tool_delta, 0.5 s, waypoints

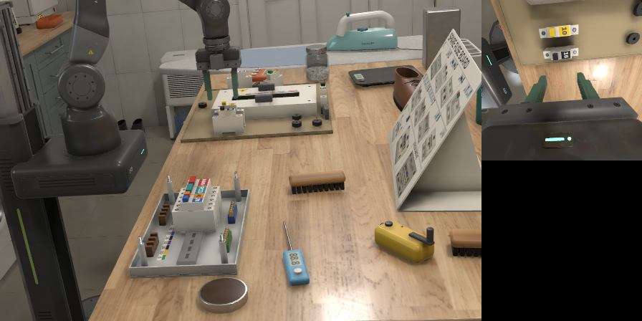R -93 472 1605, 0 100 -1, 100 0 -9, 57. Base. Camera 1460, -4 38 92, 100 10 0

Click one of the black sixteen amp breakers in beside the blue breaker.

R531502516500501500500 B500500500
